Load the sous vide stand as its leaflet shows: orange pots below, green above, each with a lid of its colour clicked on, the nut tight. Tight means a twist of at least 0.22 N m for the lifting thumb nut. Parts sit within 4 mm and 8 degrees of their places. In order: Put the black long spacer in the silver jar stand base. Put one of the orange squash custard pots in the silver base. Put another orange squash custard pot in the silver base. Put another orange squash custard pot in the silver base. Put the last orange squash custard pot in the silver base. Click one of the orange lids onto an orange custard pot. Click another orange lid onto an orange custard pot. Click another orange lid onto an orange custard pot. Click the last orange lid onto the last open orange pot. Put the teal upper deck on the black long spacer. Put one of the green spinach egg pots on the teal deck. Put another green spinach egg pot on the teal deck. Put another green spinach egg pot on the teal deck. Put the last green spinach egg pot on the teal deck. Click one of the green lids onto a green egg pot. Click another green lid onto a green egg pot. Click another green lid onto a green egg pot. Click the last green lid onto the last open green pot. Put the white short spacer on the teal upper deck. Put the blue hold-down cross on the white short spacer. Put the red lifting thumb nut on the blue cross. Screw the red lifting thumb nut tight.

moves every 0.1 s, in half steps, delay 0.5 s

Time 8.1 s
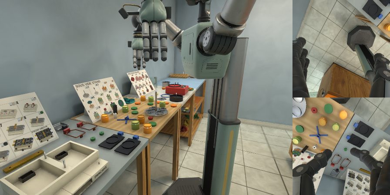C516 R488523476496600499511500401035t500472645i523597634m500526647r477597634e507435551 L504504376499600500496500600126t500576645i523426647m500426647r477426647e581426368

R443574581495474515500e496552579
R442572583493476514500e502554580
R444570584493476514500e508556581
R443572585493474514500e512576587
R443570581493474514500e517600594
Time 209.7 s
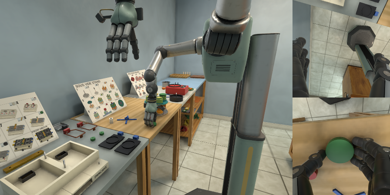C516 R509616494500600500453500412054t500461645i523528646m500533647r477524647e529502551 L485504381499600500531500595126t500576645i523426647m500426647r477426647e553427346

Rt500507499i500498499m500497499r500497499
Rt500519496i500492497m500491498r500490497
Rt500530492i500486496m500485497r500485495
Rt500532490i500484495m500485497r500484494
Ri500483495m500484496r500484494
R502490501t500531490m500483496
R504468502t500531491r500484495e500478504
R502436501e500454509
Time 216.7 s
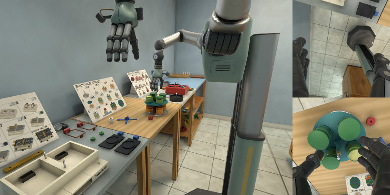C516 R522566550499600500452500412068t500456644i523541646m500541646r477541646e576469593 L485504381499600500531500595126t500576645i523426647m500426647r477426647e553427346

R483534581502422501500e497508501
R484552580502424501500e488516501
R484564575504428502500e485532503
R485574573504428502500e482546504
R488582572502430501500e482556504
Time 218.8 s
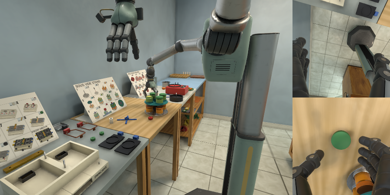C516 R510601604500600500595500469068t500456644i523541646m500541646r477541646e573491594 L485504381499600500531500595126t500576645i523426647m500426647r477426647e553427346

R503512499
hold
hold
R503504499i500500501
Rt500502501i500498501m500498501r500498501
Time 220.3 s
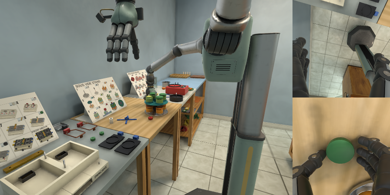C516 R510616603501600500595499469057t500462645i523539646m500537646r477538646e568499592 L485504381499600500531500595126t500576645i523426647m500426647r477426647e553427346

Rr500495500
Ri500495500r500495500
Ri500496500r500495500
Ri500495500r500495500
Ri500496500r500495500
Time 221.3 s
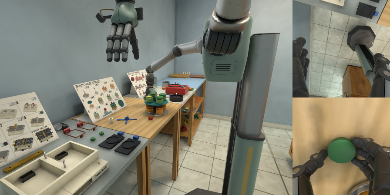C516 R510616603501600500595499469056t500464645i523528646m500537647r477525647e568499592 L485504381499600500531500595126t500576645i523426647m500426647r477426647e553427346

Rt500529491i500487496m500485497r500485495
Rt500531489i500484495m500483496r500483494
Rt500530490i500482495m500483497r500482495
R503500499t500530490r500482495
R503480499
R498456495499494502500
R489440474499470502500
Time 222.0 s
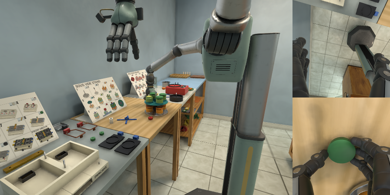C516 R510616603501600500595499469050t500467644i523526646m500535646r477524646e568499592 L485504381499600500531500595126t500576645i523426647m500426647r477426647e553427346

R476436450502444501500
R471438438503430499500
R466444434501426498500e472472488
R466448434500426500500
R467448436500424500500
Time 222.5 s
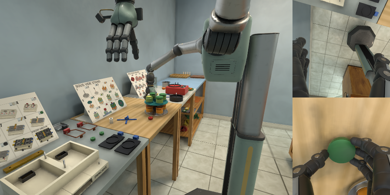C516 R509610602500600500597500474049t500467644i523526646m500534646r477523646e570494593 L485504382500600500531500595126t500576645i523426647m500426647r477426647e553427346

R468446434500424500500
R474448433500424500500
R478448433500424500500
R482450435500426500500
R489450434500424500500e475458474
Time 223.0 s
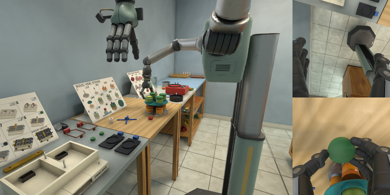C516 R500595585499600500592500539049t500467644i523526646m500534646r477523646e564485590 L485504381500600500531500595126t500576645i523426647m500426647r477426647e553427346

R498448434500424500500e480454474
R512448432500424500500
R530452432502426501500
R545460433500428500500
R554470438500432500500
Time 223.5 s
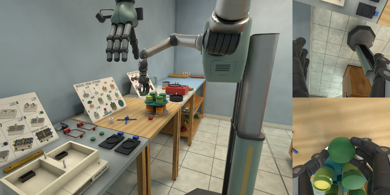C516 R493581567500600500543500590049t500467644i523526646m500534646r477523646e557474584 L485504381499600500531500595126t500576645i523426647m500426647r477426647e553427346

R546498458500452500500
R533522479500474500500
R517520493499488497500
R504506500
hold
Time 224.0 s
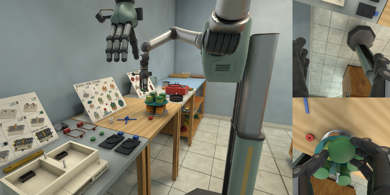C516 R500569549500600500473499596049t500467644i523526646m500534646r477523646e559464581 L485504381500600500531500595126t500576645i523426647m500426647r477426647e553427346

hold
R507510504
R510524507502500501500
R509534509
R504536506502500501500
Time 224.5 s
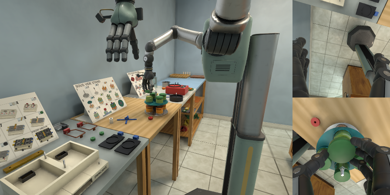C516 R505572545500600500456500590049t500467644i523526646m500534646r477523646e559465582 L484504381500600500531500595126t500576645i523426647m500426647r477426647e553427346

R503530504e488514496
R502520501e489506495
R503516499
R504514500
R504514500
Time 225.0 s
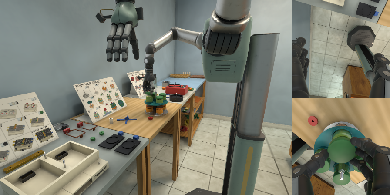C516 R506577546500600501456499590049t500467644i523526646m500534646r477523646e558468582 L485504381499600500531500595126t500576645i523426647m500426647r477426647e553427346

R505516503
R505518503
R505520503
R507520504
hold
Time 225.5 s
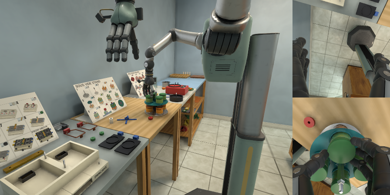C516 R506582546500600502456498590049t500467644i523526646m500534646r477523646e556470582 L485504381499600500531500595126t500576645i523426647m500426647r477426647e553427346

R506508501
R506498501
R506498501
R506498501
hold
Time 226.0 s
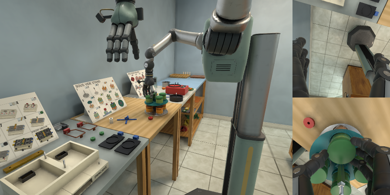C516 R506583546499600502456498590049t500467644i523526646m500534646r477522646e556470582 L485504381499600500531500595126t500576645i523426647m500426647r477426647e553427346

hold
hold
hold
Rt500516496i500491498m500491499r500491498
Rt500501500i500499500m500499500r500499500
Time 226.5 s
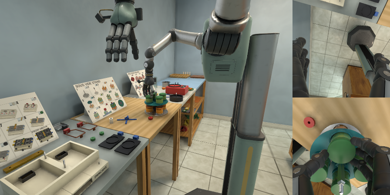C516 R506582546500600502456499590049t500467644i523526646m500534646r477522646e556470582 L485504381500600500531500595126t500576645i523426647m500426647r477426647e553427346

Rt500499500i500501500m500501500r500501500
hold
Rt500500499i500501500m500501500r500501500
Rt500499500i500501500m500501500r500501500
Rt500496500i500505500m500505500r500505500
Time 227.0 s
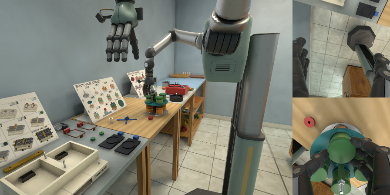C516 R506582546500600502456498590052t500465644i523527647m500535647r477524647e556470582 L485504381499600500531500595126t500576645i523426647m500426647r477426647e553427346

Rt500491501i500513500m500509500r500513500
Rt500491501i500516499r500519499
Rt500494501i500510500m500504500r500514500
Rt500499500i500503500m500499500r500506500
hold
R500486500m500497500
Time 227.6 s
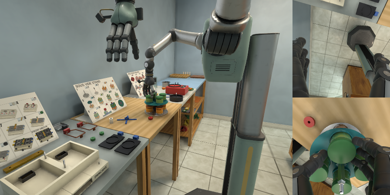C516 R506582546500600502456499590058t500463644i523530647m500538647r477527647e556470582 L485504381499600500531500595126t500576645i523426647m500426647r477426647e553427346

R496464498498502499500i500499500m500497500r500499500
R482458491498518499500m500498500
R457474478497546501500
R440490472498566499500
R432498470498576499500
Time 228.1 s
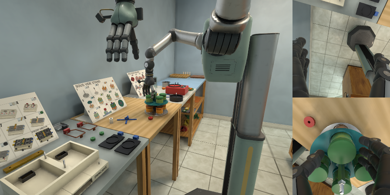C516 R506581546500600502456499590068t500457645i523541647m500543647r477541647e557469582 L485504381500600500531500595126t500576645i523426647m500426647r477426647e553427346

R434502471500574500500
R437504470499572502500
R447504476499564502500e459520461
R463502484499548502500e471512469
R479500489499528502500
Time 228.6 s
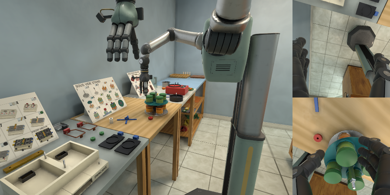C516 R494576540501600500499500600066t500458645i523541647m500541647r477541647e549470576 L485504381499600500531500595126t500576645i523426647m500426647r477426647e553427346

R491500495500512500500
hold
hold
hold
hold
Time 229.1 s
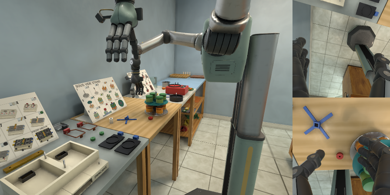C516 R480577534500600500548500588066t500458645i523541647m500541647r477541647e540474567 L485504381499600500531500595126t500576645i523426647m500426647r477426647e553427346

R504498502
hold
R504498502
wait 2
R504498502t500498501i500503501m500501501r500503501
Rt500490503i500514501m500509502r500514501
Rt500479503i500539496m500521502r500539496
Rt500475501i500551488m500528500r500550487
Rt500477499i500542486m500525498r500541485
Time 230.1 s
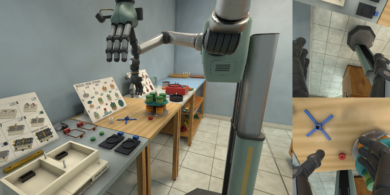C516 R480577534500600500549500587066t500458645i523541647m500541647r477541647e540474567 L485504381500600500531500595126t500576645i523426647m500426647r477426647e553427346

Ri500524487r500526486
Rt500490497i500511492m500506498r500514491
hold
Ri500507494r500504497
R496496498499506502500t500501499i500505496m500497500r500501499
R484492492499514502500t500506500m500493500
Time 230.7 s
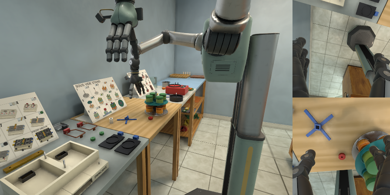C516 R480577534500600500549500587122t500431647i523593637m500571648r477592637e540474567 L485504381500600500531500595126t500576645i523426647m500426647r477426647e553427346

R476488490500520500500t500509500m500490500
R473488486500522500500t500511500m500490500
R480490490500518500500t500510500m500490500
R491494495t500508500m500490500
Rt500506500m500489500
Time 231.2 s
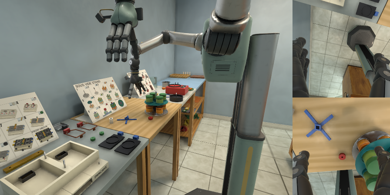C516 R479576534500600500552500585126t500426645i523602630m500572647r477602629e539474566 L485504381499600500531500595126t500576645i523426647m500426647r477426647e553427346

Rt500506500m500489500
Rt500506499m500489500
Rt500507499m500489500
Rt500508500m500488500 B502505500
Rt500508500m500488500 B508517500
